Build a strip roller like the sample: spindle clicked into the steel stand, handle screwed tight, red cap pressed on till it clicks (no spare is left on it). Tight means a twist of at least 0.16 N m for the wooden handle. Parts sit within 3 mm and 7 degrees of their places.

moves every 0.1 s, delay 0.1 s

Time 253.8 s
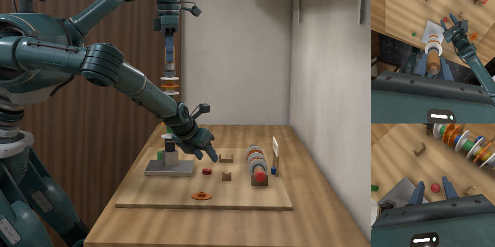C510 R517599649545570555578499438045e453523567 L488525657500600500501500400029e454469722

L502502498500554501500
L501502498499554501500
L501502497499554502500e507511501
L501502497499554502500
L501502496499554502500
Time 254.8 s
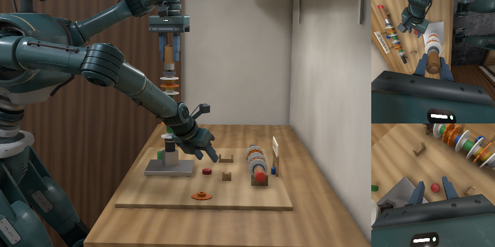C510 R518599649545570555578499438045e453523567 L489526657501600500418500557029e463483725

L499502497500554503500
L498501498500554502500
L498501498500555502500
L498501498501554502500
L498501497501555502500e503507496
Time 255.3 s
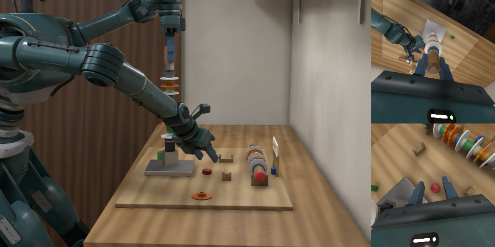C510 R518599649545571555578500438045e453523567 L489526657500600500497500600029e465488725

L498501498501555502500
L498501498500555502500
L498501498500551501500
L498501497500531501500
L499501497500511501500
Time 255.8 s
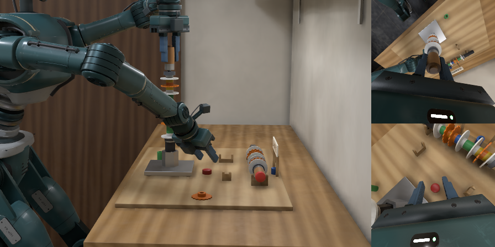C510 R518599649545570555578499438045e453523567 L489526657500600500583500555028e466492725

hold
hold
L499500498500500501511
L499500498500496501500
L499500498500477500500
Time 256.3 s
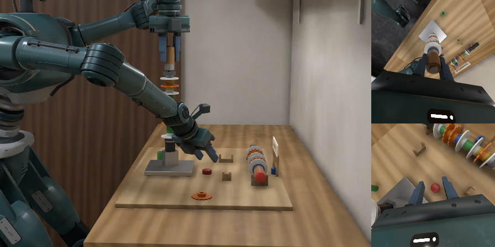C510 R518599649545570555578500438045e453523567 L489526656500600500588500547034e467493724

L500500500500456499500e497491501
L500500500501447499500
L500500500501447499500
L500501500500446499500
L500500501500445499500
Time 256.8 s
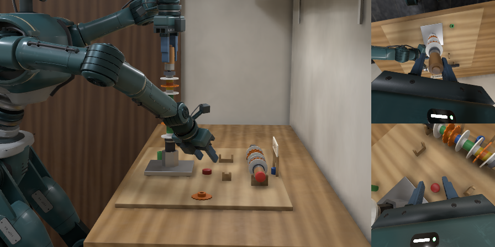C510 R517599649545570555578500438045e453523567 L489526656500600501532499595040e465489724

L499500500500446499500e495489501
L500500500500446499500
L500500500500445499500
L500500500500445499500
L500500501500446499500
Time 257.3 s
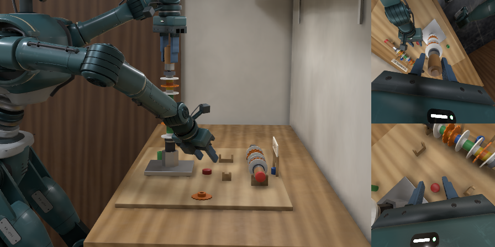C510 R518599649545570555578500438045e453523567 L488526656499600500434499575039e463484725

L500500500500446499500e494488500
L500500500501445499500
L500500500501446499500
L500500500500446499500
L500500500500446498500
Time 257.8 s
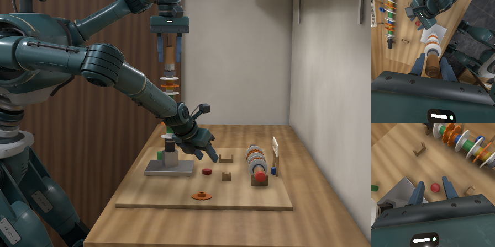C510 R518599649545570555578500438045e453523567 L488526656499600500404499470039e460478724

L500500501501446499500e492486497
L500500500501446499500
L500499500500446498500
L500500501500445499500
L501500501500446499500
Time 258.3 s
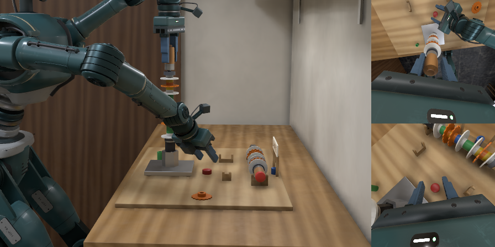C510 R518599649545570555578500438045e453523567 L488526656500600500477500403039e456471723

L501500500501446499500e489486493
L500500500501446499500
L500499500500447499500
L500500500500446499500
L500500500501445499500
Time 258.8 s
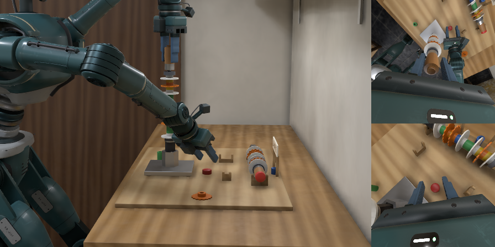C510 R517599649545570555578500438045e453523567 L489526656499600500573500431039e450464719

L500500500501447499500
L500500501501446499500e486487488
L500500501501445498500
L500499500501450498461
L500499500500470499500
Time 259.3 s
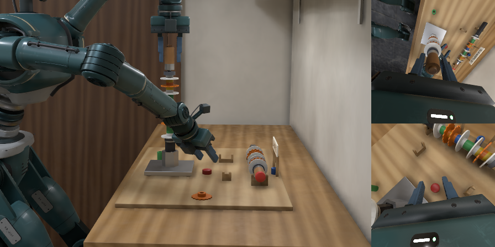C510 R517599649545570555578500438045e453523567 L488526656500600501596500527039e443457712

L500499500500489500500
hold
L500500500
hold
hold
L500501500499524501500
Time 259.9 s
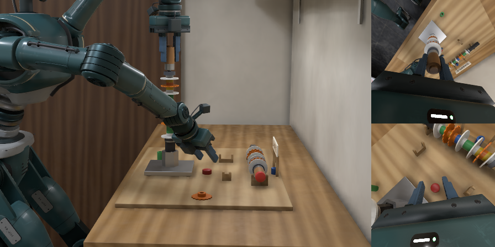C510 R518599649545570555578500438045e453523567 L488526656500600501590500544028e442457712

L500501500499547501500
L500501500499553502500
L500501500500554502500
L500501500500554502500
L501501500500554503500
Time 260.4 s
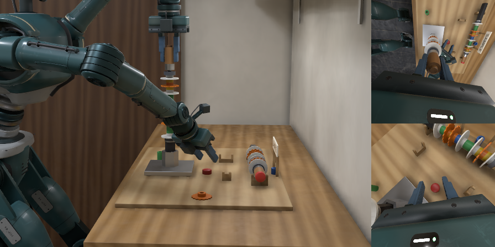C510 R517599649545570555578499438045e453523567 L488526656501600500592499460029e449463719

L501501499500555503500
L501501499500555503500e511512504
L500501499501553502500
L500501499501553502500
L501501499501554502500
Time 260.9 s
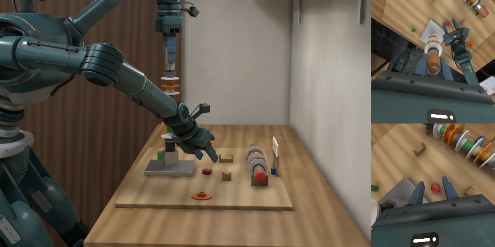C510 R517599649545570555578499438045e453523567 L488526656501600499522499402028e453468722

L502501498501555502500
L502501498500555502500
L501501498500554501500
L501501498500554501500e506510501
L501501498499554502500
